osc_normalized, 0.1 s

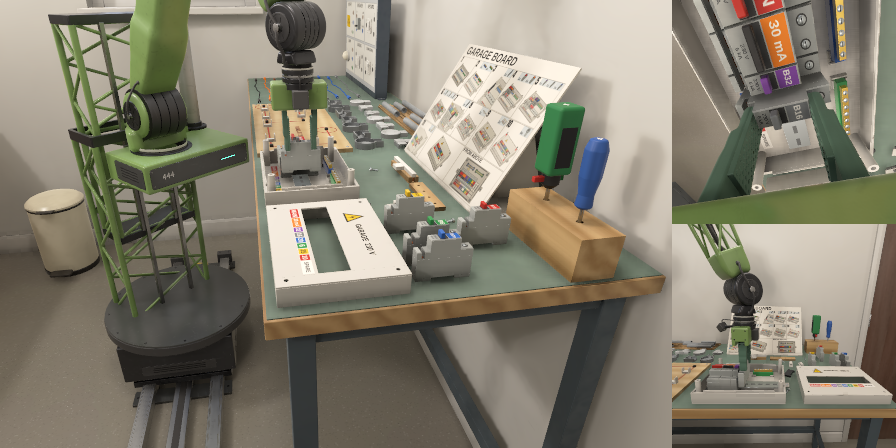R 622 0 78, 0 0 -100, 65 76 0, 44. Base. Camera 1290 -700 377, -57 69 -45, 78 63 0

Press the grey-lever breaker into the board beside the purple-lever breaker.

[-0.002, 0.002, -0.002, 0.000, 0.000, 0.000, 0.30, 0.000, 0.000, 0.000]
